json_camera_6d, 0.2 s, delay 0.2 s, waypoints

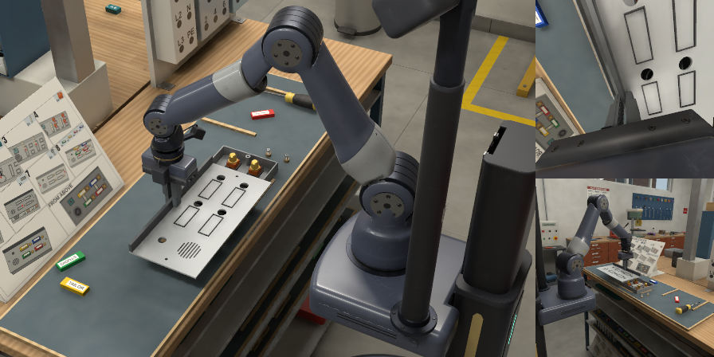R -206 45 1829, 1 77 64, 89 29 -36, 8. Base. Camera 1293, -2 -77 -64
{"arm": {"position": [-0.206, 0.045, 1.829], "rotation": [0.461, -0.572, 0.678, 0.887, 0.291, -0.358], "gripper": 0.008}, "base": [0.000, 0.000, 0.000]}

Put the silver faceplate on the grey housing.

{"arm": {"position": [-0.180, 0.019, 1.861], "rotation": [0.465, -0.573, 0.675, 0.885, 0.284, -0.368], "gripper": 0.000}, "base": [0.000, -0.001, 0.001]}
